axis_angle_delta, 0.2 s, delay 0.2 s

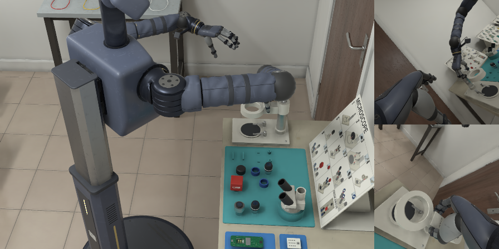R 592 -175 924, 2 -23 -97, 73 67 -15, 30, tips 15 24 124, 23 69 125, 6 69 125, -10 43 56, -22 42 51. L 630 108 1030, 22 -61 -76, -20 74 -65, 96, tips 15 12 123, 21 -106 124, 4 -106 125, -13 -107 122, -28 -104 102. Base. Camera -678 -1184 2255, 48 57 -66, 75 -66 -3

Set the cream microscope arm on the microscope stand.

right position: -0.1 0.0 -0.4; rotation: -0.23 0.19 -0.95 0.1; gripper: 1.5; thumb: 0.6 4.1 -1.7; index: -0.2 -2.2 -0.7; middle: -0.1 -2.2 -1.0; ring: 0.0 -0.1 0.0; little: 0.1 -0.1 0.1
left position: -0.1 0.0 0.0
base: 0.0 0.0 0.0
